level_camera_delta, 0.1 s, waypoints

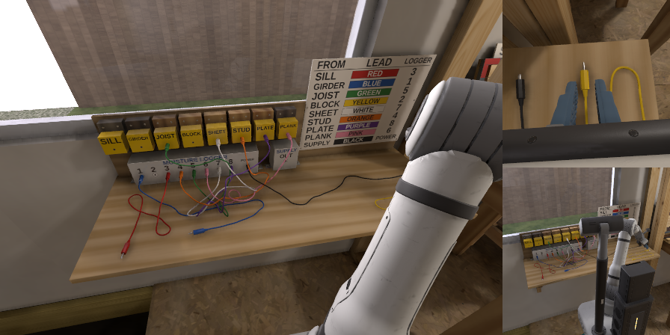R 568 460 515, 59 80 11, 20 0 -98, 20. Base. Head -9 38. Camera 512, 0 61 79, 100 0 0

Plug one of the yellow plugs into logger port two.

R510531504504504484500 B500500500 E495501
